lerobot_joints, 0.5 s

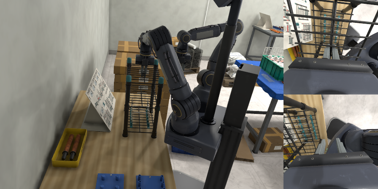R joints -31 -11 6 125 -15 78 100, 235 -145 375, 0 0 -100, -86 -52 0, 36. L joints -25 32 19 90 -26 75 -6, 411 -13 354, 0 0 -100, -86 -52 -1, 6. Torso joints 531. Base. Camera -199 1197 910, 40 -80 -45, -87 -48 8
{"right_j1.pos": -31.4, "right_j2.pos": -10.9, "right_j3.pos": 5.5, "right_j4.pos": 125.4, "right_j5.pos": -15.2, "right_j6.pos": 78.3, "right_j7.pos": 100.3, "right_grip.pos": 33, "left_j1.pos": -25.1, "left_j2.pos": 32.5, "left_j3.pos": 19.0, "left_j4.pos": 89.5, "left_j5.pos": -26.0, "left_j6.pos": 75.3, "left_j7.pos": -6.2, "left_grip.pos": 5, "t1.pos": 531.3, "forward.pos": 0.0, "left.pos": 0.0, "turn_left.pos": 0.0}

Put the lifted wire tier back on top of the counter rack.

{"right_j1.pos": -31.4, "right_j2.pos": -11.0, "right_j3.pos": 5.5, "right_j4.pos": 125.5, "right_j5.pos": -15.2, "right_j6.pos": 78.2, "right_j7.pos": 100.4, "right_grip.pos": 33, "left_j1.pos": -24.9, "left_j2.pos": 32.9, "left_j3.pos": 18.8, "left_j4.pos": 90.6, "left_j5.pos": -26.3, "left_j6.pos": 73.8, "left_j7.pos": -5.9, "left_grip.pos": 0, "t1.pos": 531.6, "forward.pos": 0.0, "left.pos": 0.0, "turn_left.pos": 0.0}
